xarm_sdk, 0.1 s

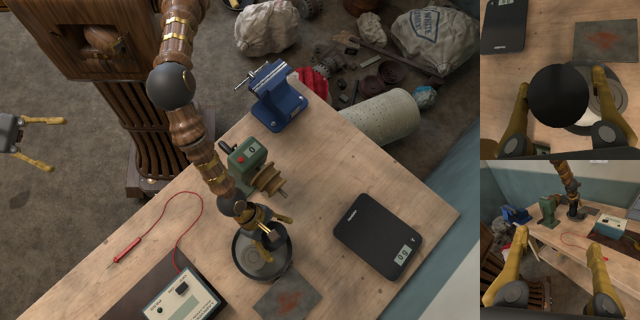R 408 -68 291, 13 94 -30, 93 -22 -28, 100. L 597 471 96, 31 58 -75, 88 -47 0, 100. Camera 721 367 1057, -34 0 -94, -1 100 0
right.set_servo_cartesian([408.2, -67.7, 290.9, -136.5, -65.6, 35.8])
right.set_gripper_position(850)
left.set_servo_cartesian([597.2, 471.2, 96.0, -180.0, -41.0, 62.0])
left.set_gripper_position(850)

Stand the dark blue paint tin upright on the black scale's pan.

right.set_servo_cartesian([408.2, -67.6, 290.9, -136.6, -65.6, 35.7])
left.set_servo_cartesian([597.1, 471.9, 96.1, -179.9, -41.0, 61.7])
left.set_gripper_position(510)
